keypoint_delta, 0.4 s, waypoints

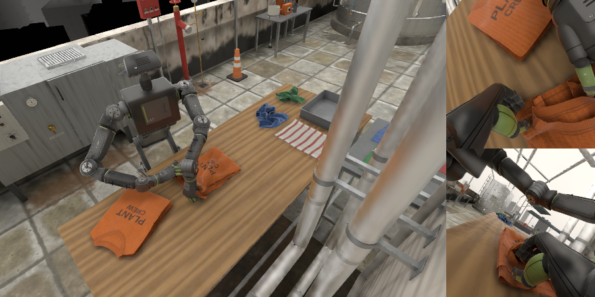R -304 1073 938, 46 77 44, 66 -63 40, 24, tips 15 27 124, 21 66 125, 4 66 125, -13 67 122, -27 69 109. L -185 1071 802, 39 84 38, 51 -54 67, 24, tips 15 -28 125, 21 -66 126, 4 -66 126, -13 -67 121, -28 -68 109. Base. Camera 1113, -3 68 73, 100 4 0

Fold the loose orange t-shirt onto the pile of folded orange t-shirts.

R494471492473518476492516489t500494500i500506500m500506500r500506500l500506500 L513468511472531473455519453t500504500i500496500m500496500r500496500l500496500 B500500500
